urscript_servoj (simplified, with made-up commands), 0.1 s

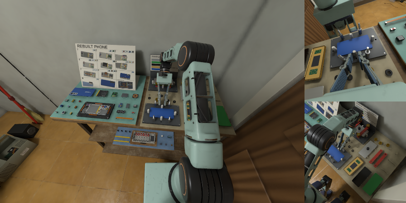R joints 2 54 12 69 1 101 15, 454 69 30, -70 7 -71, 10 99 0, 22. Torso joints 290. Base. Head 0 49. Camera -2 135 559, 66 0 -75, 0 -100 0
servoj([0.0374, 0.9384, 0.2083, 1.2117, 0.0097, 1.7652, 0.2559])
rq_move(215)
set_torso([0.290])
set_base([0.000, 0.000, 0.0000])
set_head([0.0000, 0.8539])

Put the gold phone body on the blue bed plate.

servoj([0.0349, 0.9503, 0.2069, 1.1622, 0.0091, 1.8032, 0.2561])
set_base([0.000, 0.000, 0.0001])
